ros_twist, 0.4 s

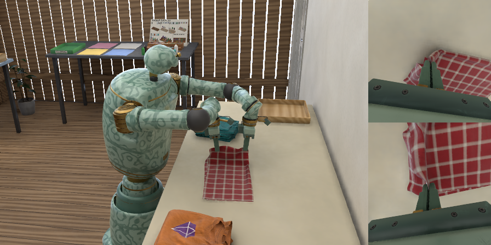R 411 33 76, 16 0 -99, 30 -95 5, 2. L 537 70 82, -9 -3 -100, 29 -96 0, 2. Base. Camera 857 -1534 919, -33 85 -40, 94 35 -3

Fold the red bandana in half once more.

right_twist: {linear: {x: 0.011, y: -0.006, z: 0.000}, angular: {x: 0.13, y: -0.39, z: -0.04}}
right_gripper: {position: 0.000}
left_twist: {linear: {x: -0.002, y: -0.013, z: 0.050}, angular: {x: 0.09, y: -0.37, z: -0.04}}
left_gripper: {position: 0.000}
cmd_vel: {linear: {x: 0.000, y: 0.000}, angular: {z: 0.000}}
